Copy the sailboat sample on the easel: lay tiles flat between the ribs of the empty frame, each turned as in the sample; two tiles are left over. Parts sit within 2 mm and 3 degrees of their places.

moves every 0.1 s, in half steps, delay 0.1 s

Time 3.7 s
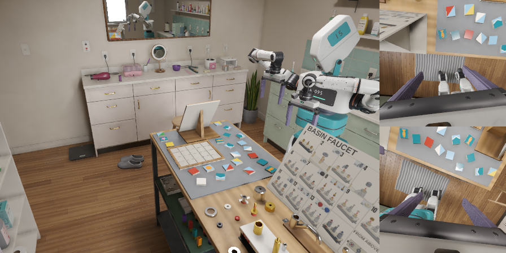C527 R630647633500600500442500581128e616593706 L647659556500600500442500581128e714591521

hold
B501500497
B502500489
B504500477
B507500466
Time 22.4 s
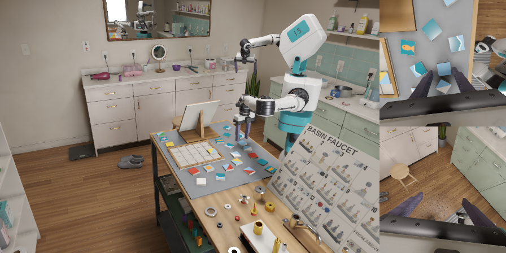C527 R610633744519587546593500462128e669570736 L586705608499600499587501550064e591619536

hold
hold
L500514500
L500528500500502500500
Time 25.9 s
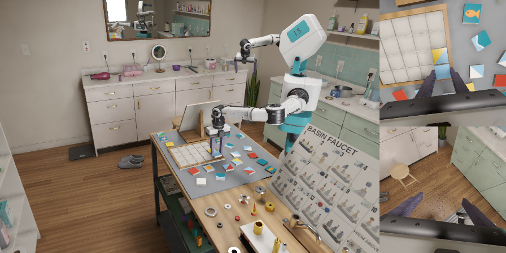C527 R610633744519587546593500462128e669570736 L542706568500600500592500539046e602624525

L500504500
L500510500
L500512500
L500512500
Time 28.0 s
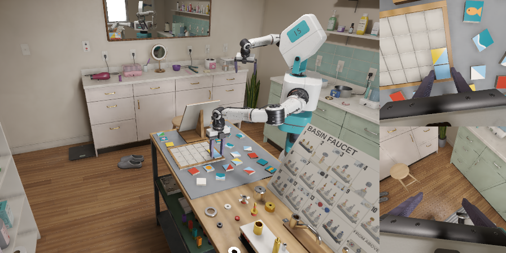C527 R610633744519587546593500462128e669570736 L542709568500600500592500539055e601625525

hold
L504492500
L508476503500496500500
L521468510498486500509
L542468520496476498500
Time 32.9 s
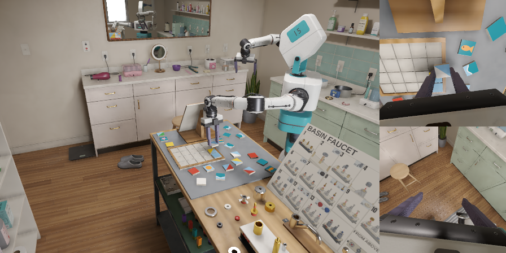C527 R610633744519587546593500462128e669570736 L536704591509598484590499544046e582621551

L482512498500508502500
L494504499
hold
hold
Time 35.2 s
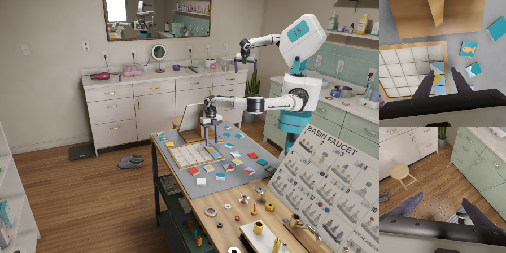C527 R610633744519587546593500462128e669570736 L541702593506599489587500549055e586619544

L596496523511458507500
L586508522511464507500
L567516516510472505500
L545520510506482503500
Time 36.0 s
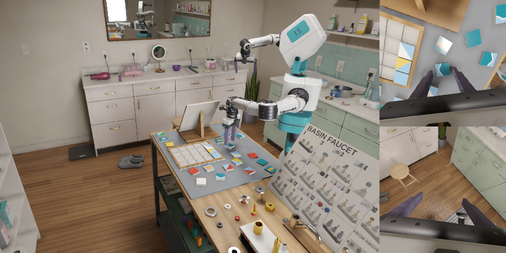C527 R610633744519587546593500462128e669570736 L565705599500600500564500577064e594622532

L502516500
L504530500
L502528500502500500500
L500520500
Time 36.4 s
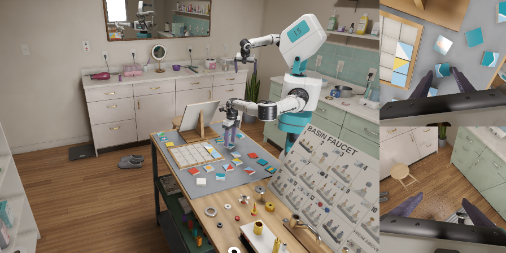C527 R610633744519587546593500462128e669570736 L565709599500600500564500576064e594624532

L500512500
hold
hold
L500500500500500500475
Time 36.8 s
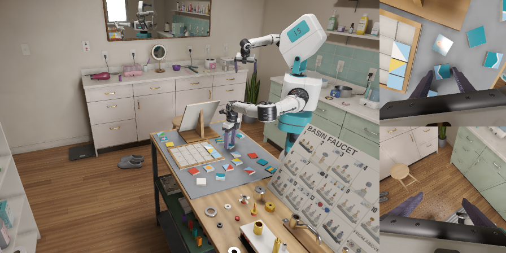C527 R610633744519587546593500462128e669570736 L565711599500600501564499576064e594624532

hold
hold
hold
hold
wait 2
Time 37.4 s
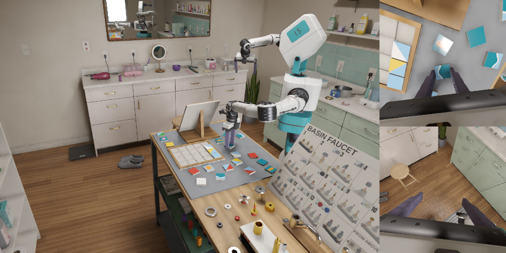C527 R610633744519587546593500462128e669570736 L565711599500600501564499576046e594624532

hold
L496480498500496500490
L491462493500488500500
L477460484500470500500e509484493
L462466472498454500500
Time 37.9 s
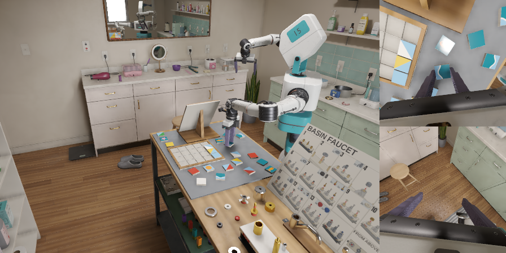C527 R610633744519587546593500462128e669570736 L563705597500600501555499584046e595622531

L449474461498436500500
L440484454500420500500
L433492447500412500500
L429498445500410500500
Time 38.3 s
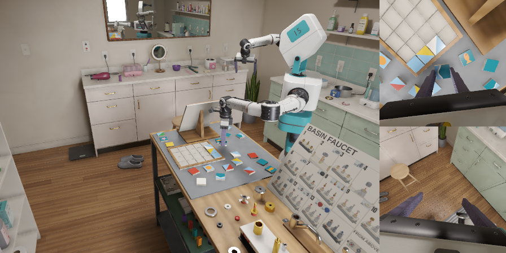C527 R610633744519587546593500462128e669570736 L550701587501600501500499600046e597622529

L427500445498408502500e495494506
L427500445498406502500e489492513
L427500447498406502500e484498517
L429500445500408502500e480500520
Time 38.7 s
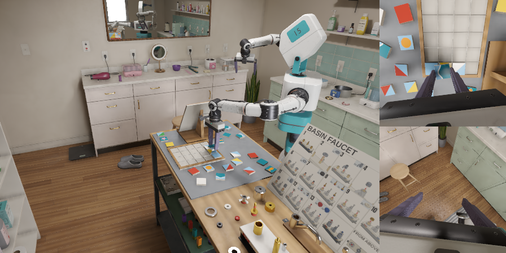C527 R610633744519587546593500462128e669570736 L534701575501600500433500575046e594622532

L429500445500408502500e480496524
L429500445500408502500
L431504447498410502500
L435510450498414502500
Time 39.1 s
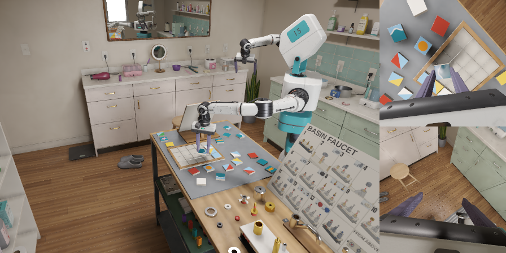C527 R610633744519587546593500462128e669570736 L518701563501600501401501513046e588622539

L442516458498426502500
L453522465500440502500
L466522475500458502500
L479518484498476502500
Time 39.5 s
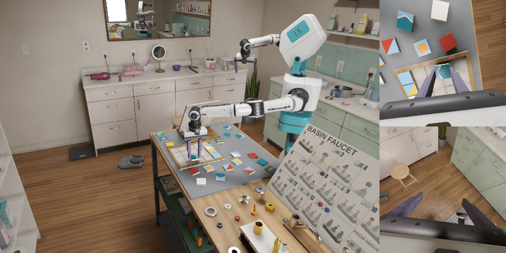C527 R610633744519587546593500462128e669570736 L508705555500600501406500466046e582627549

L490510495498490500500
hold
L500500500500500500500
hold
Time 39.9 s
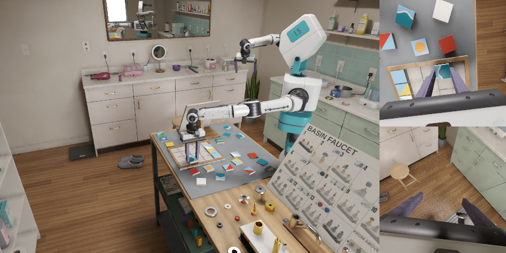C527 R610633744519587546593500462128e669570736 L507707554500600500408500461046e581628551

hold
L500504500
L500510500
L500514502
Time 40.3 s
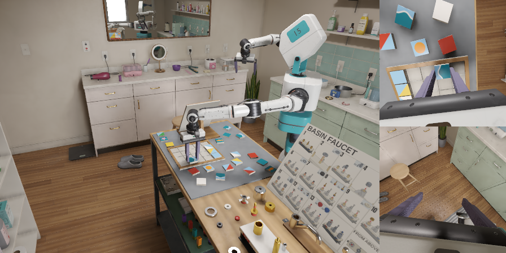C527 R610633744519587546593500462128e669570736 L507708554500600500408500461046e581629551

L500512500
L500506500
hold
hold
L500502500500500500510
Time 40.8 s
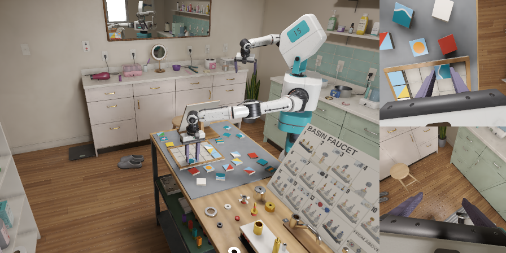C527 R610633744519587546593500462128e669570736 L507709554500600500408500461046e581629552

L500502500500500502509
hold
hold
L500490496
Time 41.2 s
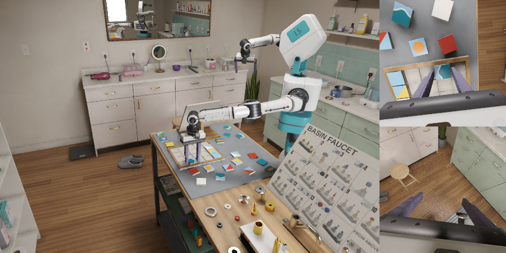C527 R610633744519587546593500462128e669570736 L506709554499600500408499461056e581629551

L503476490500502498500
L506468474498508498509e507480493
L512468455494514497500
L519474431492520497500
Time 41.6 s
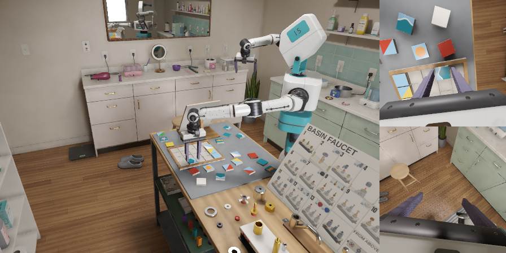C527 R610633744519587546593500462128e669570736 L508703548500600498406500467055e582626549

L523482408490526497500
L526492394488530497500
L526502392486532497500
L526508400488530499500
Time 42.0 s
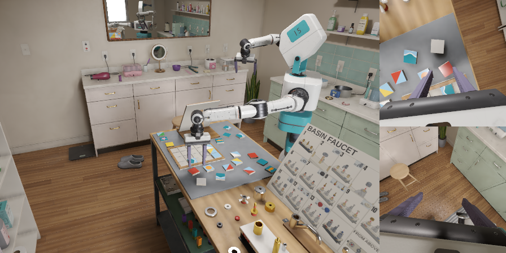C527 R610633744519587546593500462128e669570736 L514701526501599489401500489064e587625540

L522514414490524499500
L516514435492518499500
L508512457494512499500e511498491
L504508476496506500500
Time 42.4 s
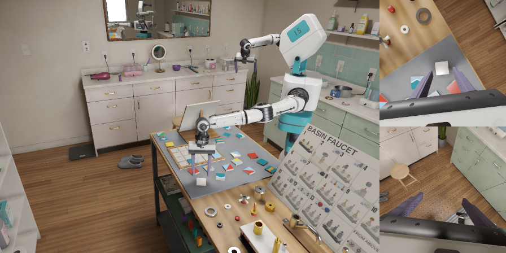C527 R610633744519587546593500462128e669569736 L518704511500599484400500504064e591626535

L501504492
hold
hold
L500514502498500502500
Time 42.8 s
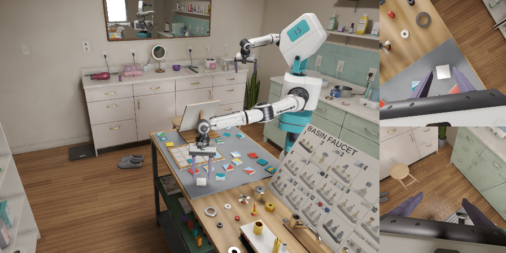C527 R610633744519587546593500462128e669569737 L518705510499599483400500504064e591626535

L500528502
L498530498
L498522500
hold
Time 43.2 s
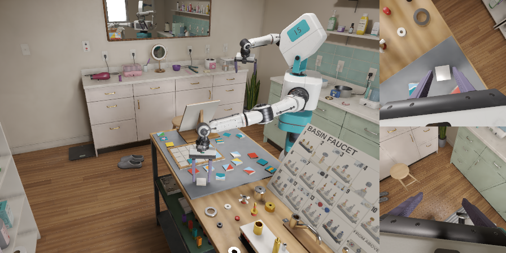C527 R610633744519587546593500462128e669569737 L517710510499598482400500504064e591629536

L500502500
hold
L500500500500500500475
hold
hold
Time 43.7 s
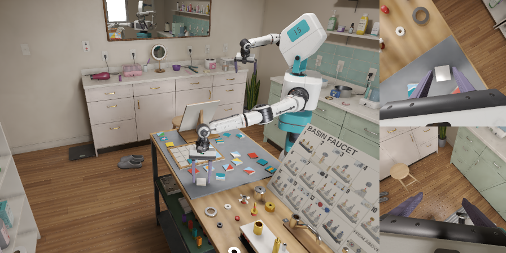C527 R610633744519587546593500462128e669569736 L517711510499598482400499505064e591629536

hold
hold
hold
hold
L500500500500500500490
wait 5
L501482506500504500500
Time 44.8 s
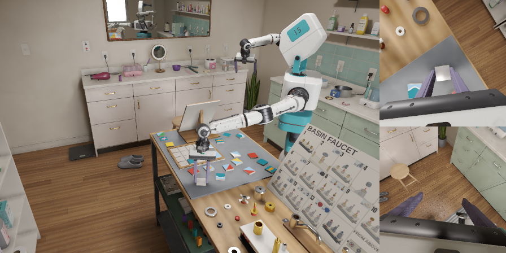C527 R610633744519587546593500462128e669569736 L517711510499598482400500505046e591629536

L500464516500508500500
L500458540500516500500
L502464564500526500500
L502476589500538500500
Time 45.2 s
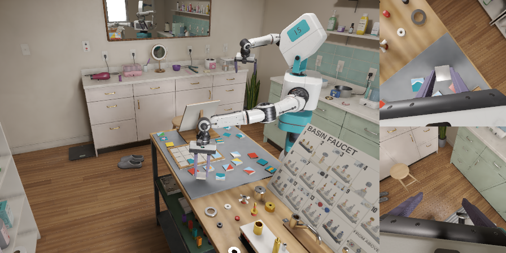C527 R610633744519587546593500462128e669569736 L517703519496598482402499518046e595625531

L504486607500546498500e509484493
L504492621500550498500e500486502
L504498629502552498500e493490509
L504500629502554498500e486490517
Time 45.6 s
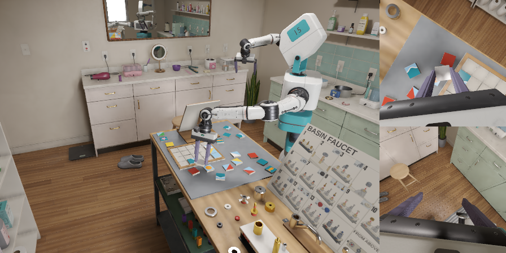C527 R610633744519587546593500462128e669569736 L518701545490598484415500553046e595622531

L504500627502554498500
L504504625500552498500
L505510619500550500500
L504516603502544500500
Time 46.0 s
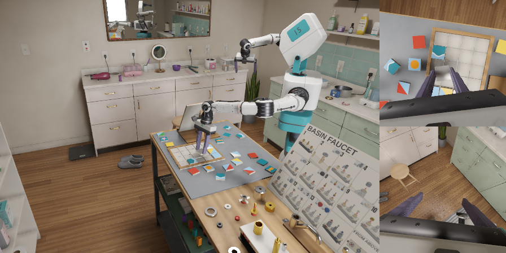C527 R610633744519587546593500462128e669569736 L519702572485598489443501582046e590621538

L502520583502534500500e479500530
L503520557502524500500e481498526
L501516536502516500500
L500510516
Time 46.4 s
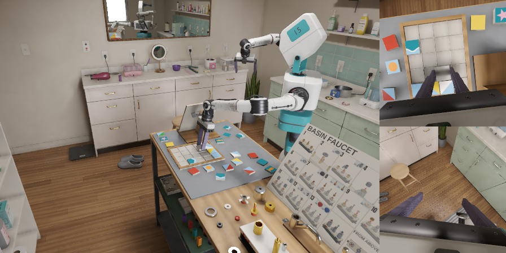C527 R610633744519587546593500462128e669569737 L519706586483598493461500592046e586621543

L500502504
hold
hold
L500504498
L500510498
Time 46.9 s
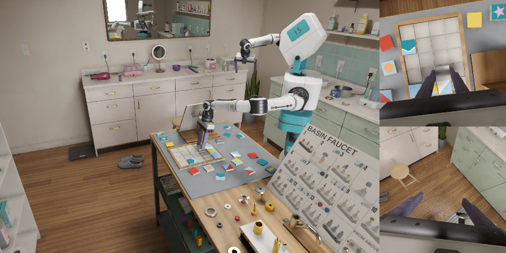C527 R610633744519587546593500462128e669569737 L519706587483598493461500592046e586621543

L500514498
L498512500
hold
hold
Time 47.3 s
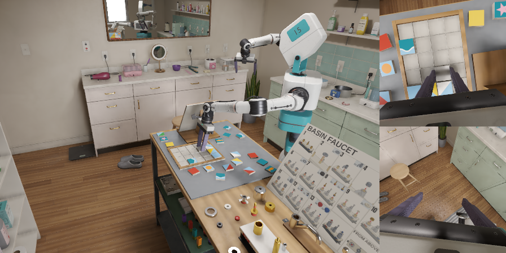C527 R610633744519587546593500462128e669569737 L519709587483598493461500592046e585622544

L500500500
hold
L502500500500500500510
L502500500500500500509
L500500500
hold
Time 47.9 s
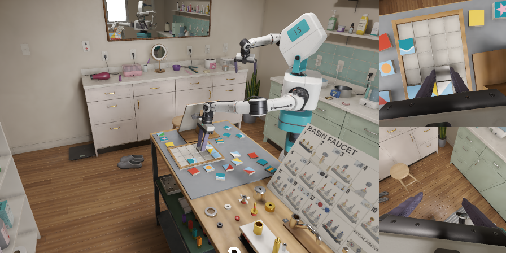C527 R610633744519587546593500462128e669569737 L519709587483598493461500592055e585622544

hold
hold
L502498500
L506484501500502500500
L514470503500504500509
